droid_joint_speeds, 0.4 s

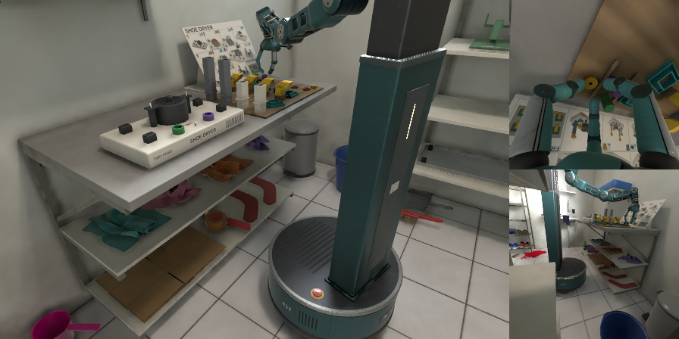R joints 19 63 42 -24 -89 -125, 638 -211 856, -4 19 -98, -23 95 19, 34, tips 0 -25 152, 22 13 153, -22 13 152. Torso joints 550. Base. Camera -515 821 1199, 67 -54 -50, -64 -77 -2

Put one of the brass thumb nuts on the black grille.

[-0.01, 0.02, -0.22, -0.01, 0.18, 0.09, 0.77, 0.000, 0.000, 0.000, 0.000, 0.000, 0.000, 0.000, 0.000, 0.000, 0.000, 0.000, 0.000, 0.000]
